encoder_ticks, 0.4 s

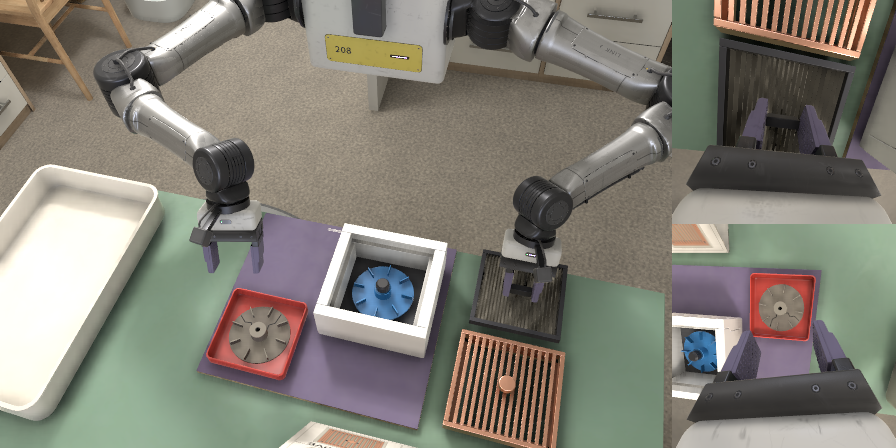R joints 91 30 -85 93 -112 77 52, 636 -97 189, 48 12 -87, 23 -97 0, 66. L joints 70 74 -81 119 -120 66 51, 493 377 57, 45 0 -89, 0 -100 1, 39. Torso joints 296. Base. Camera 1107 296 1062, -54 -23 -81, -29 95 -8
3088,2386,1083,3107,779,2921,2640,66,2845,2889,1127,3403,684,2795,2626,39,296,0,0,2048

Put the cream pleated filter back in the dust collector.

3088,2386,1083,3107,779,2920,2639,66,2955,2876,1183,3419,797,2924,2603,0,296,0,0,2048
